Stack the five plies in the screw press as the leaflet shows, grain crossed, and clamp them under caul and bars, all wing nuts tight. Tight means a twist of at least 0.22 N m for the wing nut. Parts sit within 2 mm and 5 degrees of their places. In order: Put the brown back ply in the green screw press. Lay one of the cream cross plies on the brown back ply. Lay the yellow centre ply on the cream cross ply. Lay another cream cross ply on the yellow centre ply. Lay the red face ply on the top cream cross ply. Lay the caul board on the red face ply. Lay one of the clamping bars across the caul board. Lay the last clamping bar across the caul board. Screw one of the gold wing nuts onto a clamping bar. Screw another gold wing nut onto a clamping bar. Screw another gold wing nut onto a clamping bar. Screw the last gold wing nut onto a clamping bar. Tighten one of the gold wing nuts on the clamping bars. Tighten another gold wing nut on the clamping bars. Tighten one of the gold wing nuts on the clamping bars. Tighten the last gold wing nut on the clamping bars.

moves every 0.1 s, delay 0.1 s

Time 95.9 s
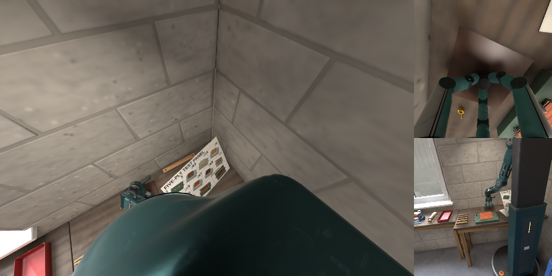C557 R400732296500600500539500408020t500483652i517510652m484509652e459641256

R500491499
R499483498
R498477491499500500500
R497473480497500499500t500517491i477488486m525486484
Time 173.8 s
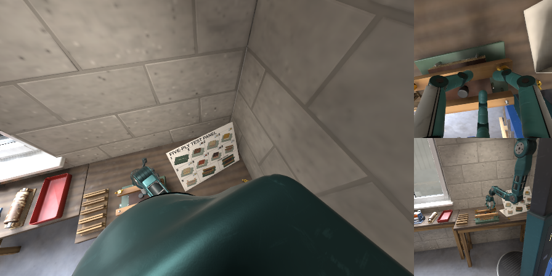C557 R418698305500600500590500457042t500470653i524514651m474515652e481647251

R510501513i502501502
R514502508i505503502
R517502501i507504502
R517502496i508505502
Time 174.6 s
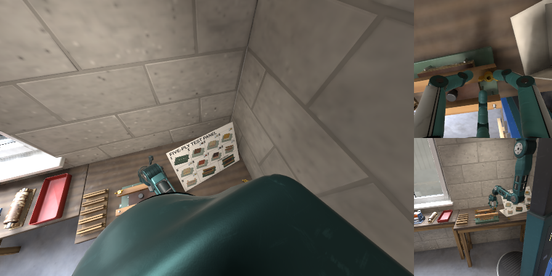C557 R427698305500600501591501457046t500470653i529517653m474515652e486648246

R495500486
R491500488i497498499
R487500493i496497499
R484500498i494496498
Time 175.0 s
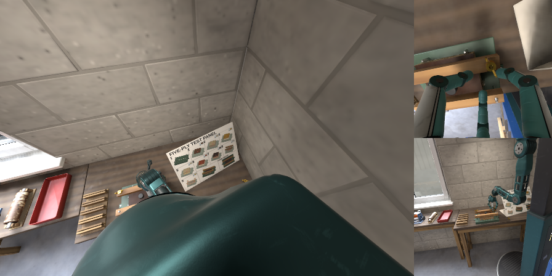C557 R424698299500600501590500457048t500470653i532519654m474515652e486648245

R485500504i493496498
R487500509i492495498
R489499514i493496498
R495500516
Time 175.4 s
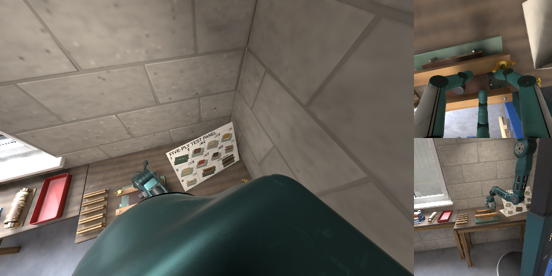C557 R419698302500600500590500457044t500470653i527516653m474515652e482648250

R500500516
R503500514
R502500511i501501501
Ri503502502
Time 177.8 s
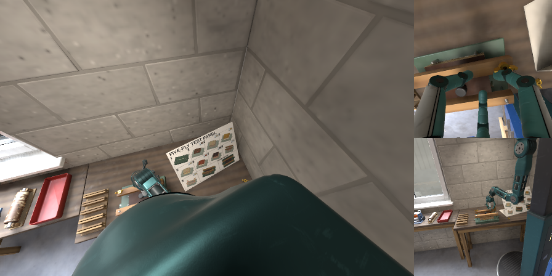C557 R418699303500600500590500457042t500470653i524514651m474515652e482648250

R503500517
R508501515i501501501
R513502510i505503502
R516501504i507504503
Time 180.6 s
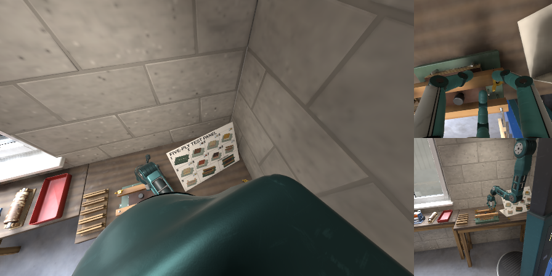C557 R422699309500600501590500457044t500470653i527516653m474515652e482647252

hold
hold
R502501501i502501500
R504502502
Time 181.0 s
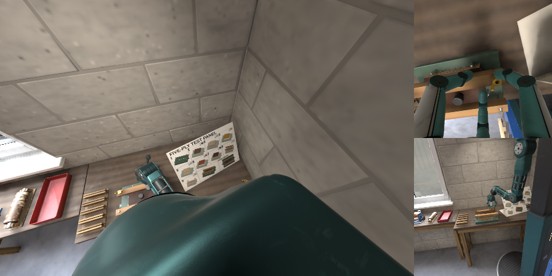C557 R422699309500600501590500457045t500470653i529517653m474515652e482647251

R507501501i501501500
R509500498i501500500
R509500496
R509500495i499500500
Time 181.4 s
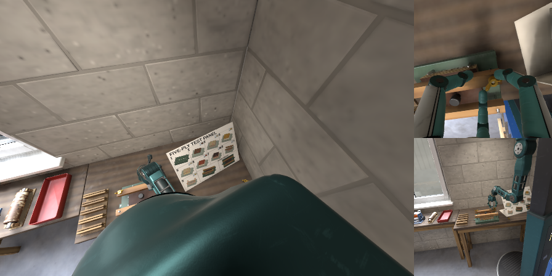C557 R425700308500600501590501457045t500470653i529517653m474515652e484648250

R506500496
hold
Ri499500500
hold
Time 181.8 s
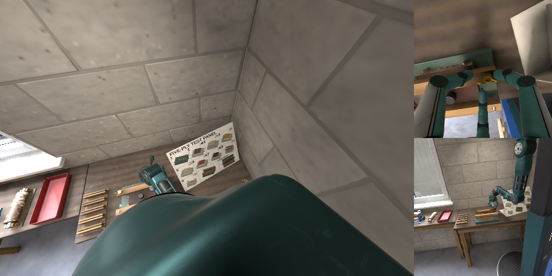C557 R427700307500600501590501457044t500470653i528516653m474515652e485648249

R500500499
R501500495i499499500
R501500491
R501500489i498499500
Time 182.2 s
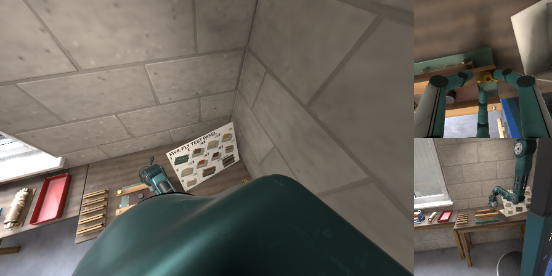C557 R427700305500600501590501457045t500470653i528516653m474515652e485648247

R501500490
R500500490i497498500
R498500490
R496500491i496498499
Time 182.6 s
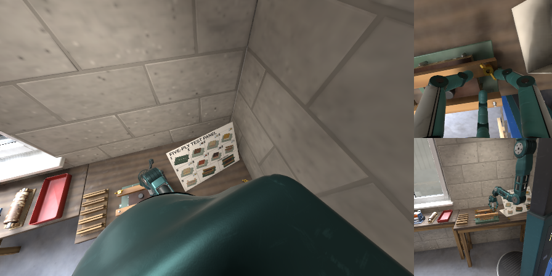C557 R427700302500600501591501457046t500470653i529517654m474515652e487648245

R494500492i494497498
R495500494i492495497
Ri488493497
R498500496i486492496
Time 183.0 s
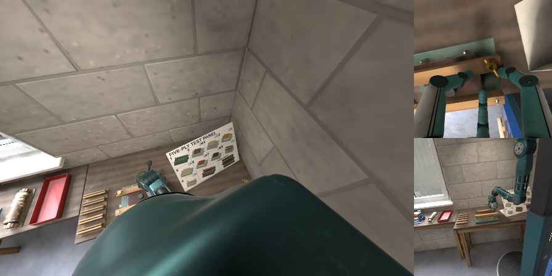C557 R425699300500600501591500458050t500470653i534520654m474515652e487648244

Ri484491496
Ri483490495
R496500495i481489494
R494499493i480489493
R491499491i479488493
R488500491i476486492
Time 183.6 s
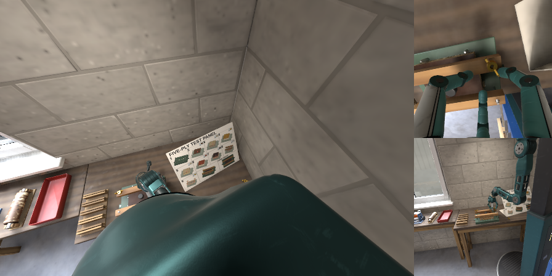C557 R424699299500600501591500458051t500470653i536521654m474515652e486648244

R485499492i473485491
R484499494i471483490
R486499495i467481488
R488499497i464479487
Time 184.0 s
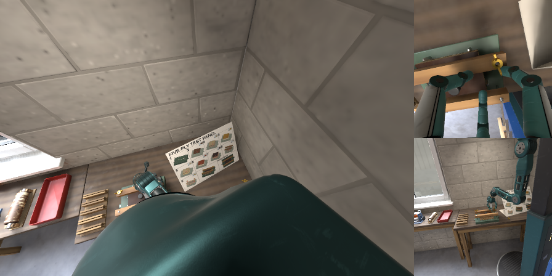C557 R422700298502600501590499457054t500470653i540523655m474515652e484648245

R488499497i462478485
Ri460477483
Ri458476482
R491499497i457475480
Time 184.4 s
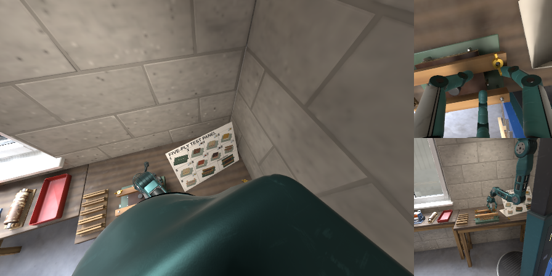C557 R421700298502600501590499457053t500470653i538522654m474515652e484648245

R493499498i456475479
R495498498
R497496498
R496489497
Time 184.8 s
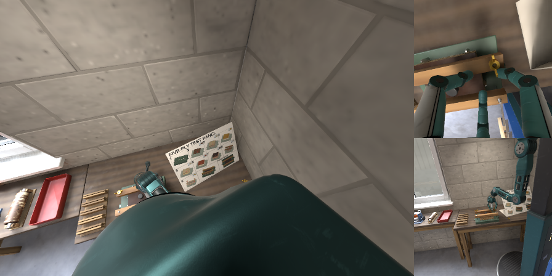C557 R424700299501600501590499457046t500470653i530517654m474515652e486648244

R495482496499498502500
R497477497501494501500
R501479498502487500500
R512489500504478498500i505503504
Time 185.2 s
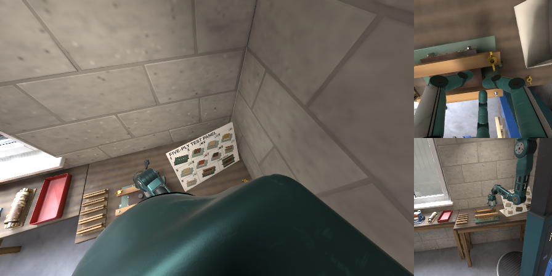C557 R427691299501600503595500470026t500470653i497498635m474515652e487648246

R522497503505471497500i524514515
R531502504506468495500i527516515
R537504503507467493500
R543506502509467491500i509505503
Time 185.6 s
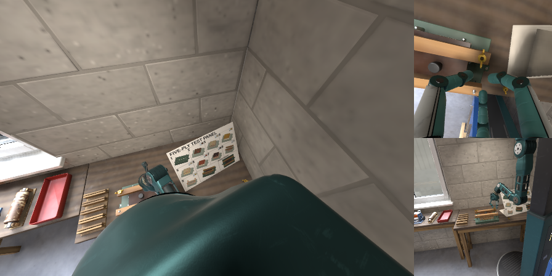C557 R438692300504599512599494512040t500470653i522513651m474515652e490648242

R548507502510468490500
R553507503510470487500
R556508503510471485500
R559509504509472484500
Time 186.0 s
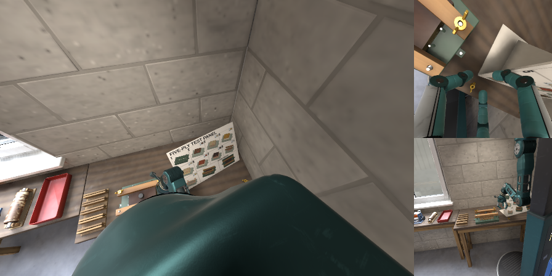C557 R461695302511594531581473552043t500470653i526515653m474515652e494648233

R561509505508473484500
R560509505506474483500
R559509505504476483500
R559509506501477483500
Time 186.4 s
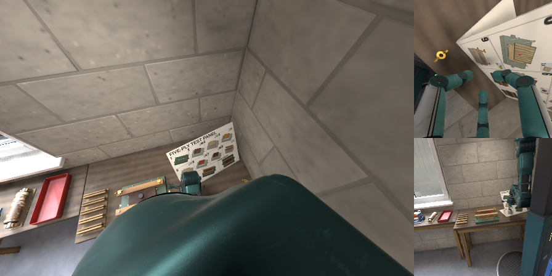C557 R487699304516588545547453575043t500470653i526515653m474515652e492647226

R559510507498477484500
R558510508496476485500
R558509508493475485500
R558509508490474486500
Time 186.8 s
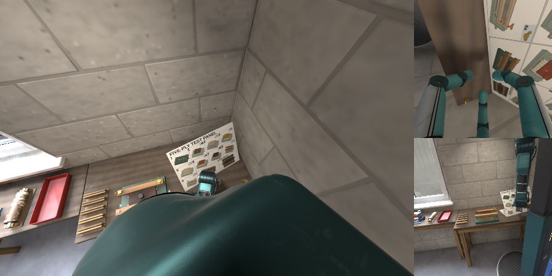C557 R512703306516587546506452588043t500470653i526515653m474515652e488648231

R558510509488473488500
R557510511485472490500
R554510511482471491500
R552509511481471494500
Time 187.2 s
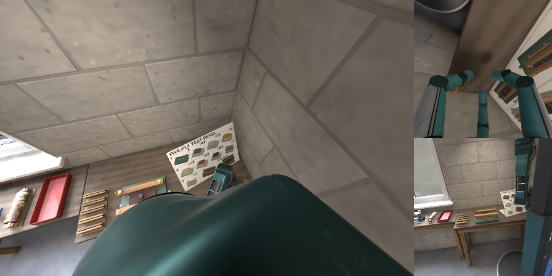C557 R535708310510594533462473589043t500470653i526515653m474515652e493648247

R549509510481471496500
R544508510481472498500
R538507510482475499500
R527505508487481500500
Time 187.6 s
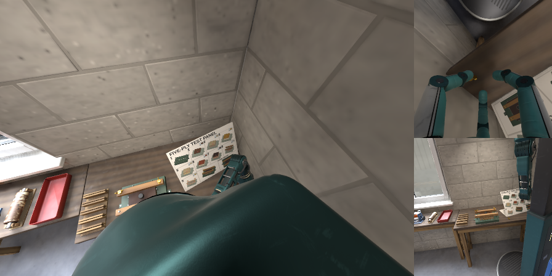C557 R554712312503600508429496570043t500470653i526515653m474515652e505644265

R517503506492487500500
R508501503496494499500
hold
hold
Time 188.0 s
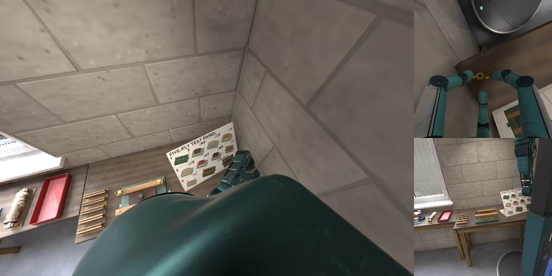C557 R558713314502600500421501561043t500470653i526515653m474515652e509641270

hold
hold
R502504501t500501500i499499500
R503508501t500507498i492496497m507496498
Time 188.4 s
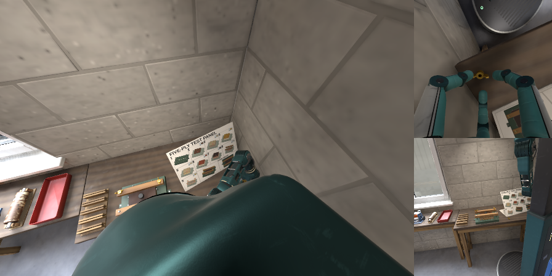C557 R558714314502600500421501561043t500470653i526515653m474515652e509641270

R504514501t500503500i498499500m501499500
R504518501500499500500t500504499i495497499m505497499
R503515502t500510496i488493495m512493495
R502510501t500501500i499499500m501499500
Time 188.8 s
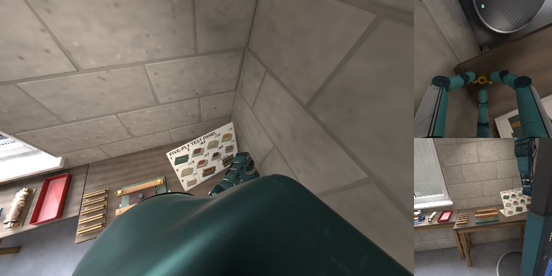C557 R560720314502600500420501561028t500477651i519511651m480511651e511640273

R501505500t500497502i504502502m497502502
Rt500494503
R500500500
hold
